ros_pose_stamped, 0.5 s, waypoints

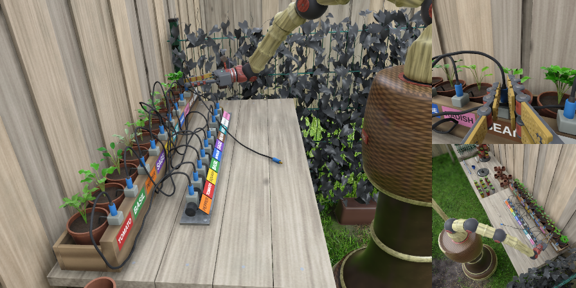R 830 -388 146, 94 33 -5, 33 -94 2, 12. Base. Camera 524 1026 579, 13 -88 -45, -99 -11 -7
pose: {position: {x: 0.8304, y: -0.3877, z: 0.1457}, orientation: {x: -0.714, y: -0.126, z: -0.680, w: 0.110}}
gripper: {position: 0.0118}
base: {forward: 0.0000, left: 0.0000, turn_left: 0.000}

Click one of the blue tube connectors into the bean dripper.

pose: {position: {x: 0.8271, y: -0.3828, z: 0.1192}, orientation: {x: -0.735, y: -0.126, z: -0.657, w: 0.111}}
gripper: {position: 0.0000}
base: {forward: 0.0001, left: 0.0000, turn_left: 0.000}
